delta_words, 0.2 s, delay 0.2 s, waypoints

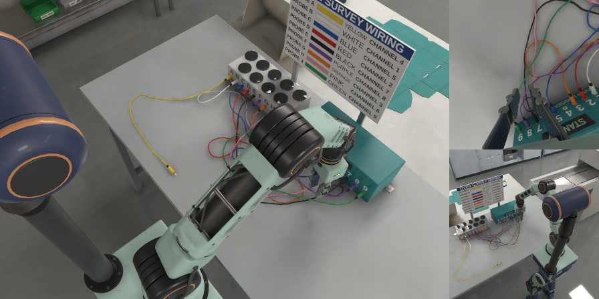R 255 1041 543, 1 100 0, -40 0 92, 25. Base. Camera 1134, -2 84 55, 100 2 0

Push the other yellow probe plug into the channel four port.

R left 102 down 1 away 27 cw 16 open 4 B500500500
